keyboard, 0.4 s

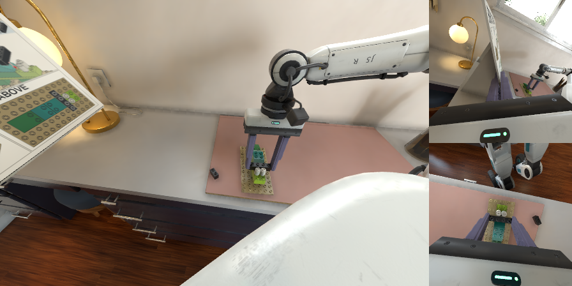R 137 353 260, -2 99 -17, -100 0 9, 62. L -408 55 -34, 29 22 93, 85 -50 -15, 3. Base. Camera 439, 0 71 70, 100 0 0

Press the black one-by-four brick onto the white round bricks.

R> d1 f1 w3 x10 L> x3
